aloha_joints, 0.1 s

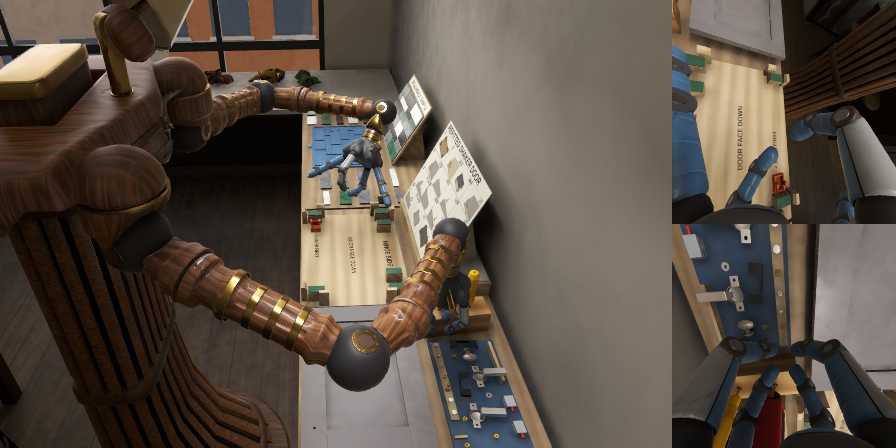R joints 32 74 -89 92 73 -89 -71, 720 -82 127, 2 4 -100, -66 75 1, 33, tips 0 -27 179, 26 1 181, -1 25 180, -25 1 179. L joints 74 80 -92 98 123 -101 78, 511 369 248, -46 -54 -71, -46 -54 71, 31, tips 0 25 163, 146 0 158, 0 -25 163, -146 0 158. Torso joints 401. Base. Camera 408 -1020 1097, 4 82 -57, 100 -6 -1
[1.291, 1.399, -1.600, 1.716, 2.155, -1.760, 1.369, 0.16, 0.000, 0.025, 0.163, 0.146, 0.000, 0.158, 0.000, -0.025, 0.163, -0.146, 0.000, 0.158, 0.553, 1.285, -1.556, 1.607, 1.280, -1.549, -1.242, 0.17, 0.000, -0.027, 0.179, 0.026, 0.001, 0.181, -0.001, 0.025, 0.180, -0.025, 0.001, 0.179, 0.401, 0.000, 0.000, 0.000]

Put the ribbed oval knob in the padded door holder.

[1.291, 1.398, -1.601, 1.717, 2.155, -1.760, 1.369, 0.16, 0.000, 0.025, 0.163, 0.147, 0.000, 0.157, 0.000, -0.026, 0.163, -0.146, 0.000, 0.158, 0.518, 1.297, -1.568, 1.494, 1.292, -1.524, -1.346, 0.29, 0.000, -0.039, 0.178, 0.039, 0.001, 0.179, -0.001, 0.038, 0.178, -0.038, 0.001, 0.179, 0.402, 0.000, 0.000, 0.000]
